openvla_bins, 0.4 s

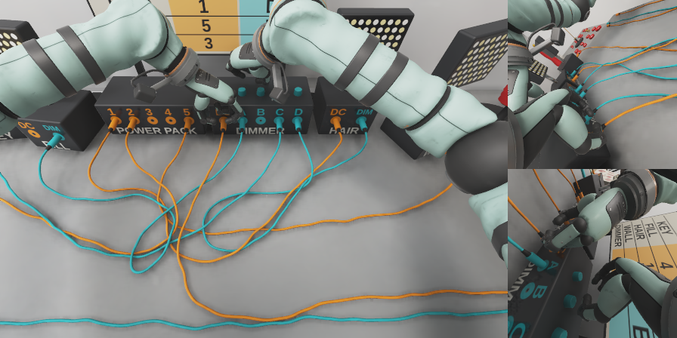R -5 -188 511, 17 12 98, -91 -36 20, 12, tips 14 22 91, 14 57 91, 5 36 62. L -65 -92 493, 0 58 81, -100 4 -3, 7, tips 16 -25 90, 15 -53 91, 6 -36 58. Base. Head 0 34. Camera 1203, 0 -61 -79

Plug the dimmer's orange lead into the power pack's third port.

184 184 97 103 150 209 27 128 130 128 128 126 127 128 128 128 133 90 121 151 116 118 26 128 128 128 128 127 128 128 128 129 128 128 128 128 128
